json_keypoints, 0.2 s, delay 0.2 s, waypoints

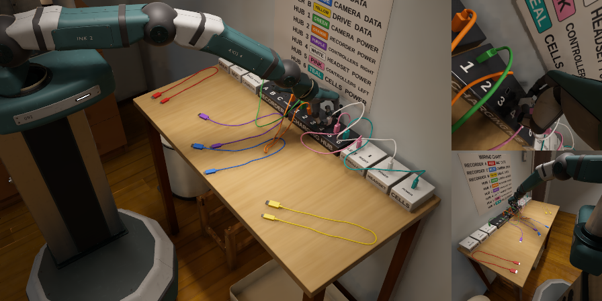R 399 712 49, 34 5 -94, 5 100 7, 4, tips 16 34 106, 18 61 108, 6 45 62. Base. Camera 1090 -66 897, -63 38 -68, 55 83 -5
{"arm": {"points": [358.2, 706.3, 161.8, 398.6, 700.2, 48.4, 399.8, 724.5, 50.1], "thumb": [16.0, 33.6, 106.0], "index": [17.9, 61.2, 107.8], "middle": [6.1, 44.8, 62.4]}, "base": [0.0, 0.0, 0.000]}

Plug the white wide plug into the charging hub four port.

{"arm": {"points": [354.5, 706.0, 159.6, 395.2, 702.1, 46.3, 396.2, 722.0, 47.7], "thumb": [18.3, 39.8, 103.5], "index": [18.7, 55.4, 105.1], "middle": [6.1, 44.7, 63.6]}, "base": [-0.4, 0.0, 0.000]}
